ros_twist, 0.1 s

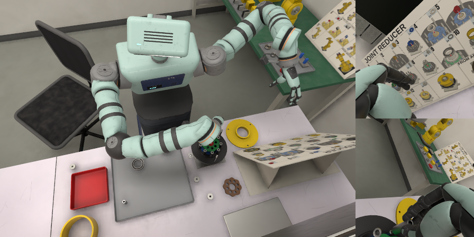R 425 157 139, -2 7 -100, -59 81 7, 3, tips 13 31 104, 20 46 106, 5 47 105. L 380 425 242, 0 0 -100, -93 -36 0, 81, tips 13 10 103, 18 -89 104, 3 -90 105. Base. Camera 732 -69 832, -49 12 -86, 23 97 1

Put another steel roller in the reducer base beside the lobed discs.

right_twist: {linear: {x: -0.001, y: 0.008, z: -0.016}, angular: {x: 0.00, y: 0.00, z: 0.00}}
right_gripper: {position: 0.000}
right_thumb: {thumb_x: 0.000, thumb_y: 0.000, thumb_z: 0.000}
right_index: {index_x: 0.000, index_y: 0.000, index_z: 0.000}
right_middle: {middle_x: 0.000, middle_y: 0.000, middle_z: 0.000}
left_twist: {linear: {x: 0.000, y: 0.000, z: 0.000}, angular: {x: 0.00, y: 0.00, z: 0.00}}
left_gripper: {position: 0.081}
left_thumb: {thumb_x: 0.000, thumb_y: 0.000, thumb_z: 0.000}
left_index: {index_x: 0.000, index_y: 0.000, index_z: 0.000}
left_middle: {middle_x: 0.000, middle_y: 0.000, middle_z: 0.000}
cmd_vel: {linear: {x: 0.000, y: 0.000}, angular: {z: 0.00}}
